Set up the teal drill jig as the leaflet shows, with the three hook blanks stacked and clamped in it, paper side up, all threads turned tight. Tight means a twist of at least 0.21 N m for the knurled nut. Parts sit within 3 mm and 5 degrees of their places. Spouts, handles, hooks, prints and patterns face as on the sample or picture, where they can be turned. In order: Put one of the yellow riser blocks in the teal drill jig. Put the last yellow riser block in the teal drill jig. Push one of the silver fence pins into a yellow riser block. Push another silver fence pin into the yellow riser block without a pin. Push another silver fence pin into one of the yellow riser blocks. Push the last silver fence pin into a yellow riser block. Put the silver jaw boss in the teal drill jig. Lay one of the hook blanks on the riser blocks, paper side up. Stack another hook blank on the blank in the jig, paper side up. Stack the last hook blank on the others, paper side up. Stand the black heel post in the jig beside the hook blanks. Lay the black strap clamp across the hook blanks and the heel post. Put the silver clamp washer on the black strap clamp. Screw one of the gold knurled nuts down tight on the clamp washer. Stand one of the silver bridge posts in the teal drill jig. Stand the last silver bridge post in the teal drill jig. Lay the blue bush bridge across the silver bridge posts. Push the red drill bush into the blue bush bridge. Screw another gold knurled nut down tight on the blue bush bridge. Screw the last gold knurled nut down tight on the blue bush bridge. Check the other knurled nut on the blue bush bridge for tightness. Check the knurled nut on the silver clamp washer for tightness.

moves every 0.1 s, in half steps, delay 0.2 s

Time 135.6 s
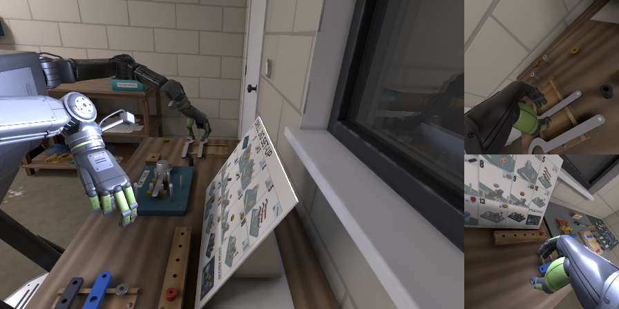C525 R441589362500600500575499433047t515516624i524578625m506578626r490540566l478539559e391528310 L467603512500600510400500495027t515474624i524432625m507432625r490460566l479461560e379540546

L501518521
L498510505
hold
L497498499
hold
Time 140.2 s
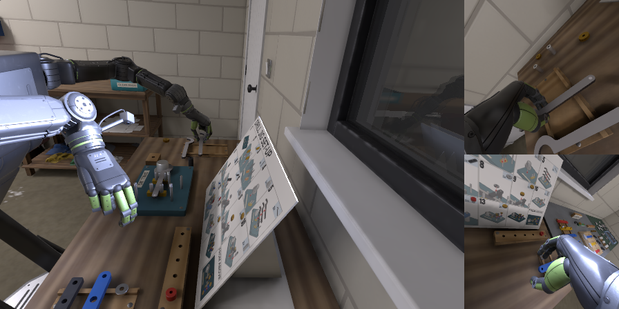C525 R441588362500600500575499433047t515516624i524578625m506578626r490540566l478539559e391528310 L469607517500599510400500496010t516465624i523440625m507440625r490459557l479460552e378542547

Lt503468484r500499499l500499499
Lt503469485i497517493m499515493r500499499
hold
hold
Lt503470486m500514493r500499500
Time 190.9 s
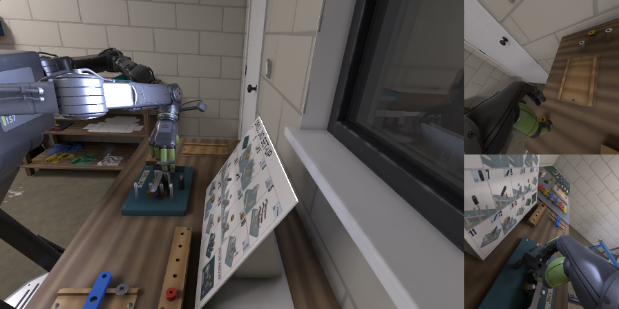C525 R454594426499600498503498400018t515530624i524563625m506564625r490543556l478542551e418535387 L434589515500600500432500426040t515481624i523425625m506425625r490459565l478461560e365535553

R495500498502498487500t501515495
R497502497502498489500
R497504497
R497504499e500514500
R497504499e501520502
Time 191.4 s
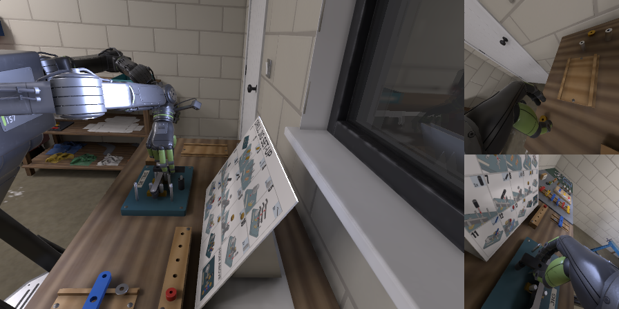C525 R454595426508600500505499400017t515531624i524563625m506563625r490543556l478542551e419534384 L434589515500600500432500426040t515481624i523425625m506425625r490459565l478461560e365535553

R497504497
R497504497
hold
Rt501516495i498491497m500493497
R497504499
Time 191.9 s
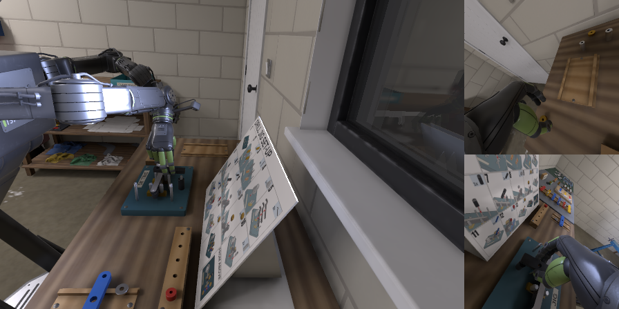C525 R454596426509600500505499400017t515531624i524563625m506563625r490543556l478542551e419537384 L434589515500600500432500426040t515481624i523425625m506425625r490459565l478461560e365535553

Rt502517495
Rm499492497
R497498497t502518494
R497494497
R497492499i499490497
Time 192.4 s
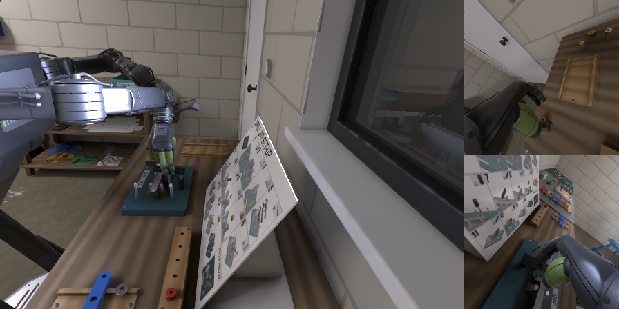C525 R454596426509600500505499400017t515531624i524563625m506563624r490543556l478542551e419537384 L434589515500600500432500426040t515481624i523425625m506425625r490459565l478461560e365535553

R497490499
hold
R497494497
hold
hold
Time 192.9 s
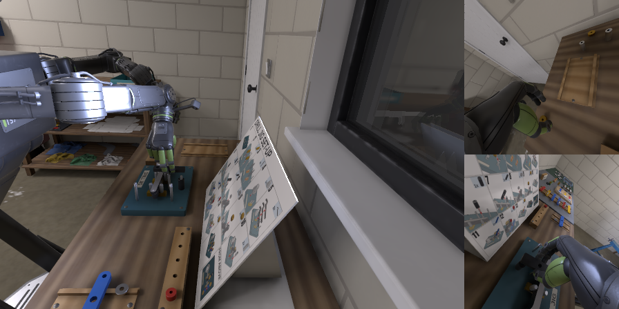C525 R454595426509600500505499400017t515531624i524563625m506563625r490543556l478542551e419536384 L434589515500600500432500426040t515481624i523425625m506425625r490459565l478461560e365535553

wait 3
R497498499501502497500t501517495i498491498m500492498
hold
R499502496
R499504496500502500500t502515496i499492497m500493497
R497504497t502513496i499493497m500494497
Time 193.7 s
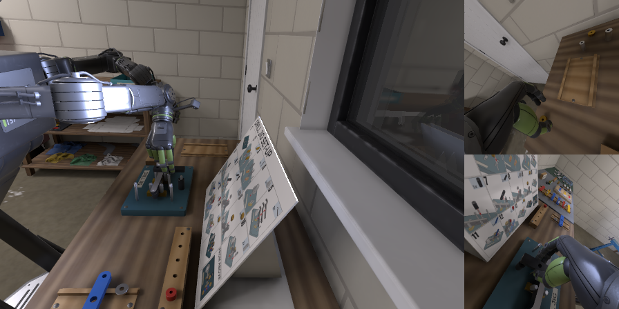C525 R454595426510600500504500400017t515531624i524563626m506563626r490543556l478542551e419536383 L434589515500600500432500426040t515481624i523425625m506425625r490459565l478461560e365535553

R497504499t501511497i499494498m500495498
R497506499t501510497m500496498
R497506499t501512497m500495498
Ri499493498
Rt501514496i499492498m500494498
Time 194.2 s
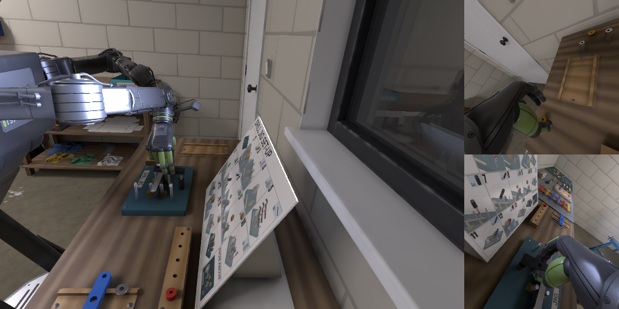C525 R454596426510600500503500400018t515531624i524563625m506563625r490543556l478542551e419537384 L434589515500600500432500426040t515481624i523425625m506425625r490459565l478461560e365535553

hold
hold
R497496499m499494498
R497490499
R497488499
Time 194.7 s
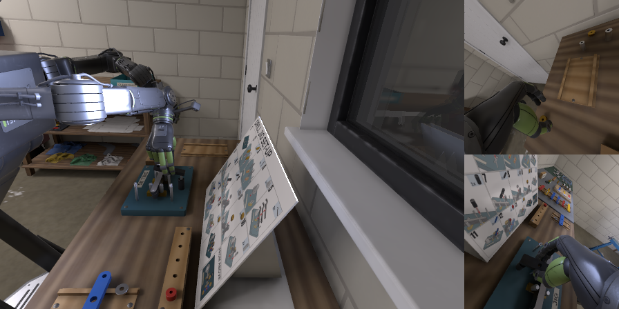C525 R454596426510600500503500400017t515531624i524563626m507563625r490543556l478542551e419537384 L434589515500600500432500426040t515481624i523425625m506425625r490459565l478461560e365535553

R497486497t502513497i499493498m500494498
hold
Rt502512497
Rt501511497i499494498m500495498
Rt501509497i499495498m499496498
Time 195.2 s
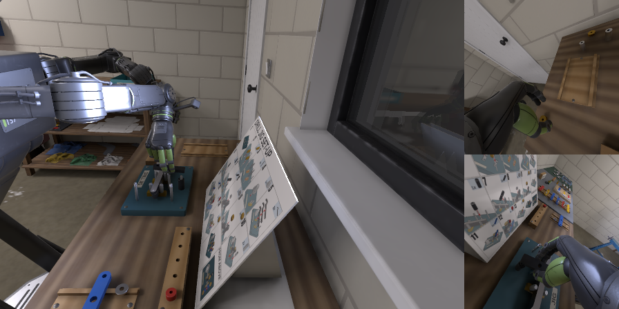C525 R454594426510600500503500400018t515531625i524563626m506563625r490543556l478542551e419536383 L434589515500600500432500426040t515481624i523425625m506425625r490459565l478461560e365535553

Rt501508498i499496499m499497499
Rt501508498
Rt501511497i499494498m500495498
hold
hold
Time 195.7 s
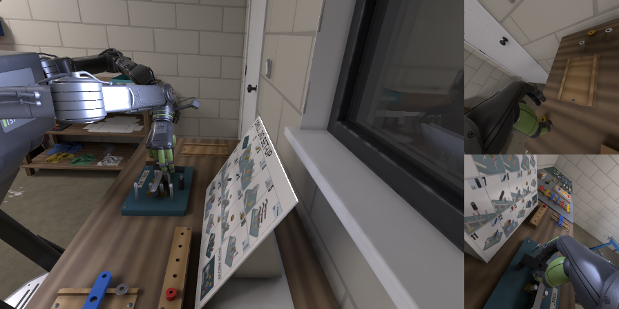C525 R454594426510600500503500400018t515530624i524563626m506564626r490543556l478542551e419536383 L434589515500600500432500426040t515481624i523425625m506425625r490459565l478461560e365535553

R497490499
R497486499501504497500t502512496
R495486498501514497500t502513496e498486513
R494488496500524500500i499493498e496486518
R492488496500532500500t502514496i499492498m500493498e494482525
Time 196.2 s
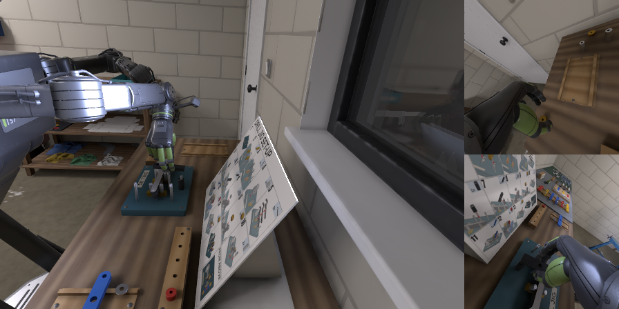C525 R454593426511599500498500400018t515531624i524563625m506563625r490543556l478542551e419534384 L434589515500600500432500426040t515481624i523425625m506425625r490459565l478461560e365535553

R490490497499536498500t502515496e493486522
R488490496499538498500m500493497e493484522
R486490496499536498500t501514496e494488519
R486492496499536498500t501512497i498493498m499494498e493490517
R486492496500536500500t501511497m499495498e494494513
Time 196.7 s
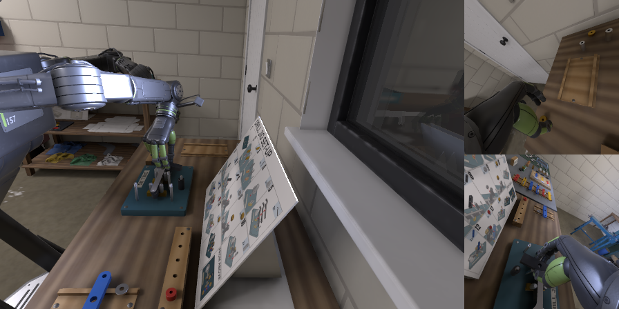C525 R452591425511599496466500406017t515531624i524563625m507563625r490543556l478542551e417530389 L434589515500600500432500426040t515481624i523425625m506425625r490459565l478461560e365535553

R485494494500538500500i499494498e496496512
R485494494499538498500t501510497m500496498e496496508
R485494494499536498500e498498505
R485494494500536500500i499495498e499500503
R486496496500538500500t501512497i499494498m500495498e498504501
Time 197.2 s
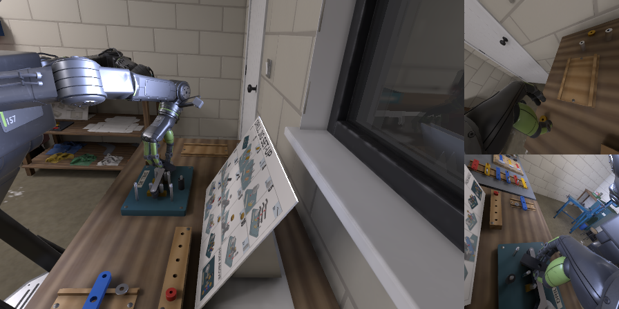C525 R449590425510599492439500421018t515530624i524563625m506563625r490543556l478542551e417529391 L434589515500600500432500426040t515481624i523425625m506425625r490459565l478461560e365535553

R486496496499538498500t501513496
R488498496499536498500t502515496i499493498m500494498
R488496496499536498500
R488498496500536500500
R489498498500536500500t501514496e507520489
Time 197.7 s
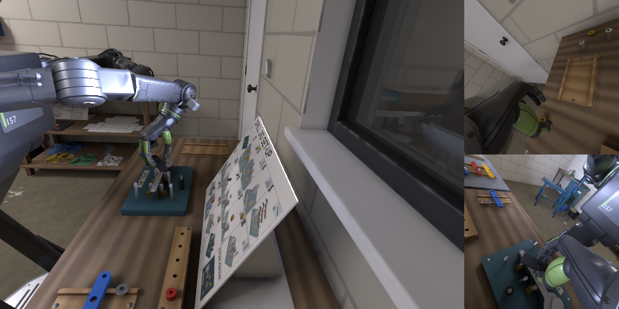C525 R446589424507599488414500449017t515531624i524563625m506563625r490543556l478542551e417529389 L434589515500600500432500426040t515481624i523425625m506425625r490459565l478461560e365535553

R490498497500538500500e507524483
R492498496499538498500t501512496e506520481
R495498498499536498500i499493498
R495496498500536500500t502511497e505518484
R496496499500538500500
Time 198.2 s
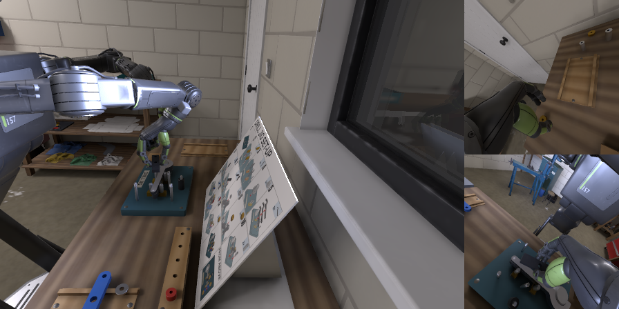C525 R444590424504599486402501479018t515531624i524563625m506564626r490543556l478542551e419533385 L434589515500600500432500426040t515481624i523425625m506425625r490459565l478461560e365535553

R497498497498538501500t502513496e501500485
R499498498498536501500
R501496497499536498500
R502496499499536498500
R502496499500536500500
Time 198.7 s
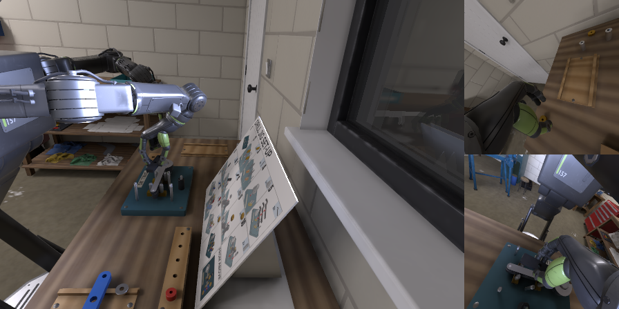C525 R444590424498599484401501517018t516531624i524563625m506563625r490543556l478542551e420535378 L434589515500600500432500426040t515481624i523425625m506425625r490459565l478461560e365535553

R504498501500538500500
R506498500500538500500
R506496500500536500500
R506496500498536501500
R506498500498538501500
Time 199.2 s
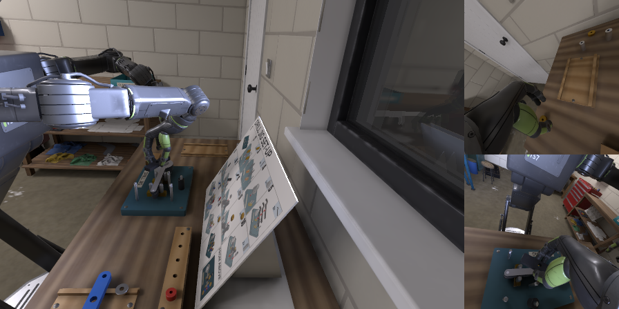C525 R445590425493599485411501546018t516531624i524563625m506563625r490543556l478542551e420535373 L434589515500600500432500426040t515481624i523425625m506425625r490459565l478461560e365535553

R508498499500538500500
R510498499500536500500
R511498501500536500500
R509500501500536500500
R511500501500538500500
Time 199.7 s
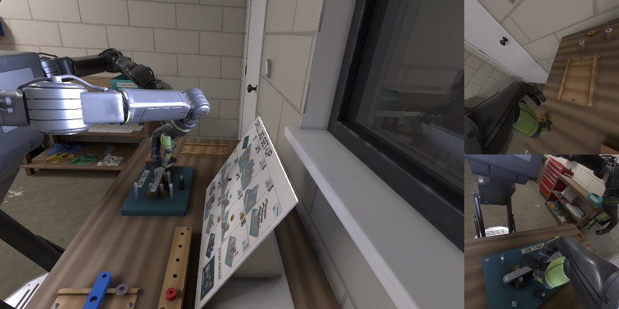C525 R448590425487598487435501576018t516531624i524563625m506563625r490543556l478542551e420535365 L434589515500600500432500426040t515481624i523425625m506425625r490459565l478461560e365535554

R510500499500538500500
R510502499500536500500
R508502499500536500500
R509502501500536500500
R508502499498536501500
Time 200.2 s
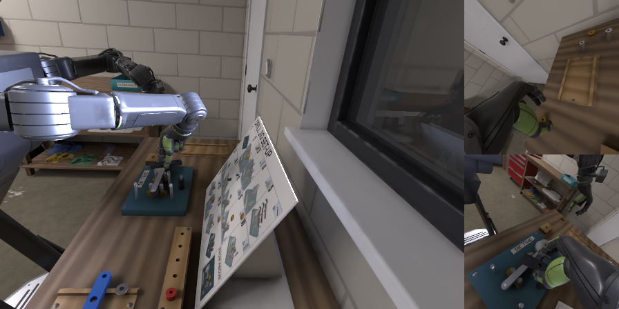C525 R451591426483598492462501592018t516531624i524563625m506563625r490543556l478542551e419535358 L434589515500600500432500426040t515481624i523425625m506425625r490459565l478461560e365535554

R506504498498536501500
R504504499500530500500
R501504497502524499500
R499500498502514499500
hold
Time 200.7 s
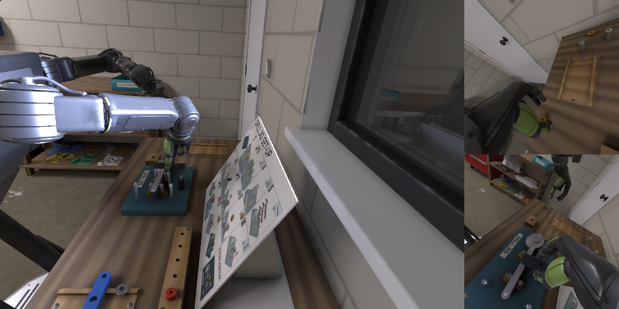C525 R453592427480598497492502600018t516531624i524563625m506563625r490543556l478542551e418533351 L434589515500600500432500426040t515481624i523425625m506425625r490459565l478461560e365535554

hold
hold
R497502499500500500500
R497506499
R499506496
Rt501513497m499493497
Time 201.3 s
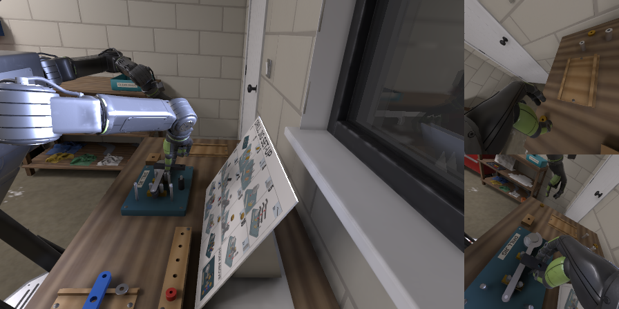C525 R453593427480598498496501600018t516531624i524563625m506563625r490543556l478542551e417533349 L434589515500600500432500426040t515481624i523425625m506425625r490459565l478461560e365535554

hold
R497496499
hold
Rt500512497i499494499m500495498
Rt500511497i499495499
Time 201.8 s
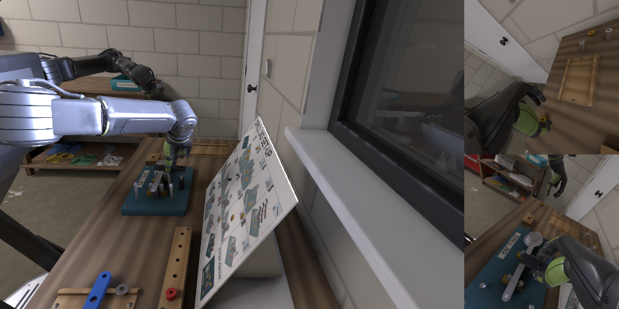C525 R453594427480598498496501600018t515530625i524563625m506563625r490543556l478542551e417534349 L434589515500600500432500426040t515481624i523425625m506425625r490459565l478461560e365535554

Rt500510497
Rt501509498i499496499m500496498
Rt501508498
hold
Rt501507498
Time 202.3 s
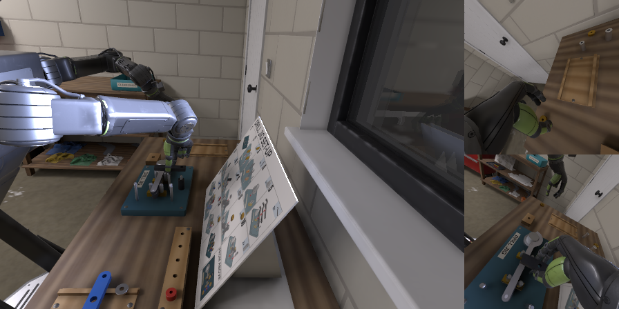C525 R454594427480598498496501600018t515530625i524563626m506563625r490543556l478542551e417534349 L434589515500600500432500426040t515481624i523425625m506425625r490459565l478461560e365535554

Rt500508498r500500501
hold
Rt501509498
Rt501510497r500500499
hold
hold
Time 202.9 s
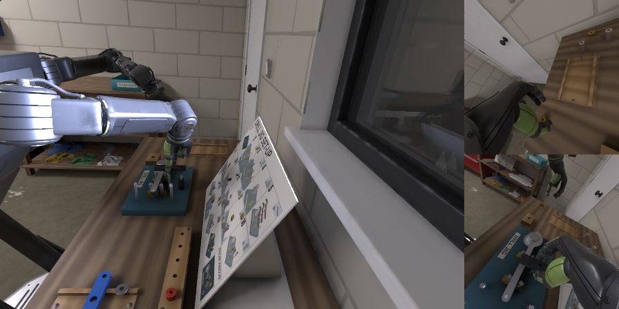C525 R453594427480598498496501600018t515530625i524563626m506563625r490543557l478542551e417534349 L434589515500600500432500426040t515481624i523425625m506425625r490459565l478461560e365535554

R497498497i500495498m500495498
R494500496500502500500t501511497i499494498
R494502496498502501500t501512497m500494498
R496502495t501513496i499494498
R497502497t501514496m500493497
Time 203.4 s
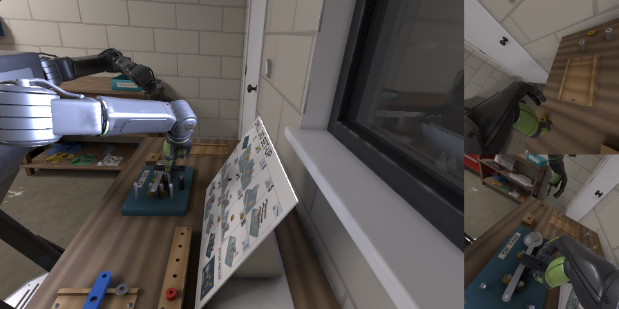C525 R453594426480598498497502600018t515530624i524563625m506563625r490543556l478542551e417534349 L434589515500600500432500426040t515481624i523425625m506425625r490459565l478461560e365535554

R497504497
R497504497
R499502496
R499502498i499493498
hold
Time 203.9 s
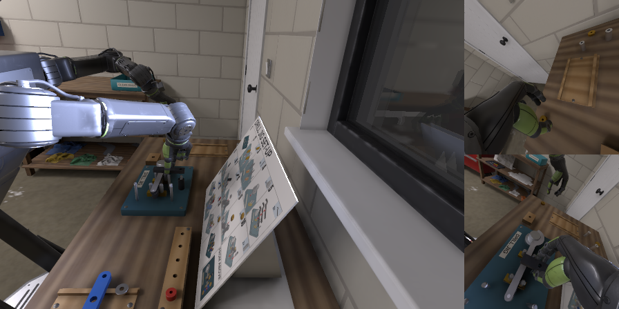C525 R453596426480598497497502600018t515531624i524563625m507563625r490543556l478542551e417534349 L434589515500600500432500426040t515481624i523425625m506425625r490459565l478461560e365535554

R497498499
Rt502514496
hold
hold
R497506499
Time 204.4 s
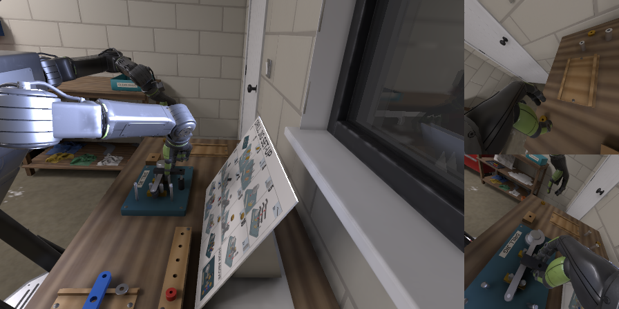C525 R453597426479598497497502600018t515531624i524563625m507563625r490543556l478542551e417535349 L434589515500600500432500426040t515481624i523425625m506425625r490459565l478461560e365535554

R497514499
R497520497
R497520499
R497516499
R497508499
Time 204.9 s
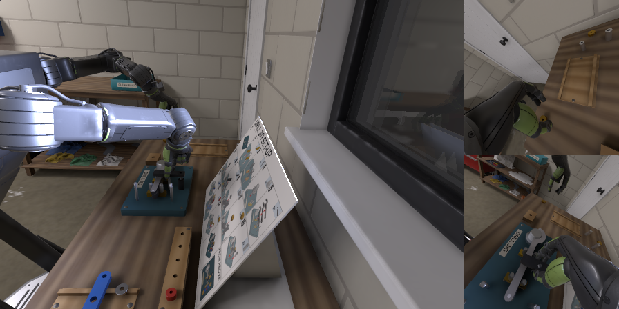C525 R453600426480598497497502600017t515531624i524563625m507563625r490543556l478542551e417536349 L434589515500600500432500426040t515481624i523425625m506425625r490459565l478461560e365535554

hold
hold
hold
Rt501509498i499496499m499496499
Rt500501500i500499500m500499500
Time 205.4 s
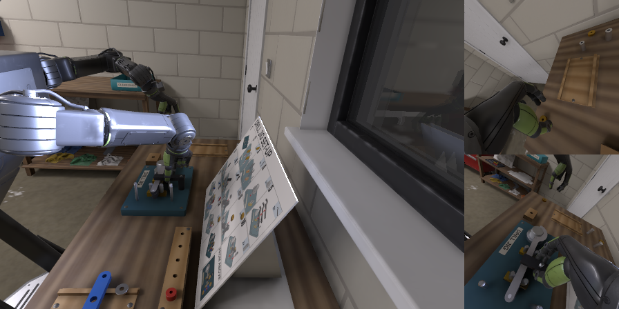C525 R453602426480598497497502600018t515530624i524563625m507563625r490543556l478542551e417538349 L434589515500600500432500426040t515481624i523425625m506425625r490459565l478461560e365535554

Rt500498500i500502500m500502500
Rt500497500i500504500m500504500
Rt500496500i500505500m500505500
Rm500503500
Rm500502500r500498504l501498502
Ri500501500r500499504l501497504
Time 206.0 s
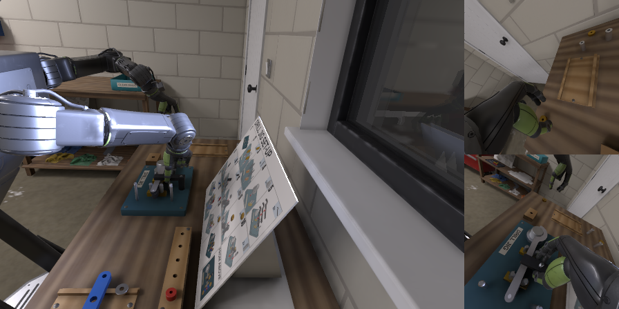C525 R453602426480598497497502600027t515526625i524568625m506568625r490543556l478542551e417538350 L434589515500600500432500426040t515481624i523425625m506425625r490459565l478461560e365535554

Rr500498507l500499504
Rl500499503
R497496497r500500503
R499488496r500500502l500500502
R499476498r500500502l500500502
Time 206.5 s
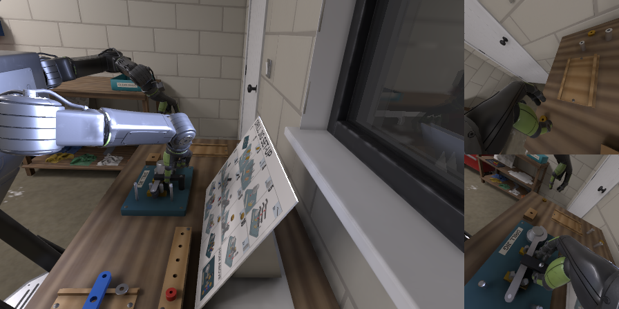C525 R453602426480598497497502600029t515525625i524569625m506569625r490540563l478540555e417538350 L434589515500600500432500426040t515481624i523425625m506425625r490459565l478461560e365535554

R499460498
R496452489r500500501l500500502
R493454467501500497500
R490466440502500495500
R490480415501500491500l501500501
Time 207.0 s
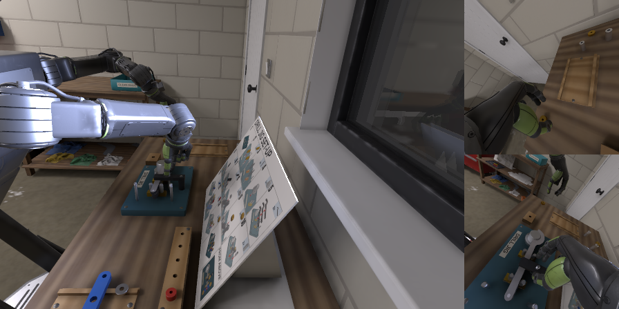C525 R453594425480598497497502600029t515525625i524569625m506569625r490540565l478539559e416533346 L434589515500600500432500426040t515481624i523425625m506425625r490459565l478461560e365535554

R489492398501498491500
R490498391501498491500
R491502393501498491500
R494504394499498492500
R494508394500498494500
